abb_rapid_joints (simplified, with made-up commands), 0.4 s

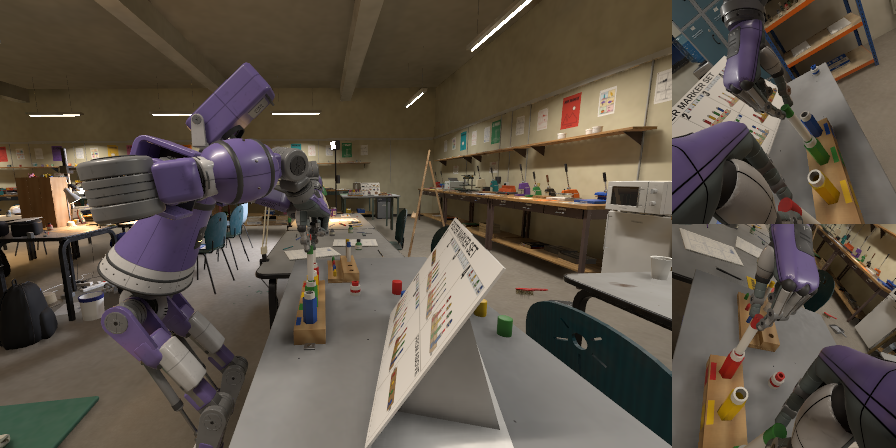R joints 96 82 -61 127 100 -64 -12, 404 -227 1017, -2 -1 -100, 56 83 -2, 5, tips 15 31 124, 16 57 126, 7 44 64, -10 42 58. L joints 91 24 -57 119 71 -81 10, 403 -68 1016, 1 -4 -100, -28 96 -4, 4, tips 16 -33 124, 16 -59 126, 7 -45 65, -10 -42 57. Torso joints 421. Base. Camera 432 -963 1181, 5 99 -15, 100 -5 -1
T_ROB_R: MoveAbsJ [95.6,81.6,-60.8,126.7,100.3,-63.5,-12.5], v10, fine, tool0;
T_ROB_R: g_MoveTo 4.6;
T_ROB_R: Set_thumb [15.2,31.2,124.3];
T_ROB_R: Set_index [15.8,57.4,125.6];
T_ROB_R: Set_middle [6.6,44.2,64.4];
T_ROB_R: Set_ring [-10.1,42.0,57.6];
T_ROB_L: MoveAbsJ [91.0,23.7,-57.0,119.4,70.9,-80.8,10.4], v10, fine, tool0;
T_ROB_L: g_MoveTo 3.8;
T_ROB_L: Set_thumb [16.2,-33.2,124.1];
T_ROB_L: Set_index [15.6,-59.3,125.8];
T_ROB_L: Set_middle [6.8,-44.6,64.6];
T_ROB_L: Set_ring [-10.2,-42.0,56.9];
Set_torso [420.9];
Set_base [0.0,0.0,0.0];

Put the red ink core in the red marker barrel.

T_ROB_R: MoveAbsJ [88.8,82.0,-64.4,126.8,94.4,-55.7,-14.4], v150, fine, tool0;
T_ROB_R: g_MoveTo 0.0;
T_ROB_R: Set_thumb [15.9,38.3,122.7];
T_ROB_R: Set_index [16.8,50.2,123.0];
T_ROB_R: Set_middle [6.5,44.2,64.2];
T_ROB_R: Set_ring [-10.1,41.3,58.3];
T_ROB_L: MoveAbsJ [84.7,25.3,-60.4,119.3,65.0,-76.0,7.5], v150, fine, tool0;
T_ROB_L: g_MoveTo 0.0;
T_ROB_L: Set_thumb [16.5,-40.7,122.0];
T_ROB_L: Set_index [16.6,-51.6,123.5];
T_ROB_L: Set_middle [6.7,-44.6,64.5];
T_ROB_L: Set_ring [-10.1,-42.0,56.9];
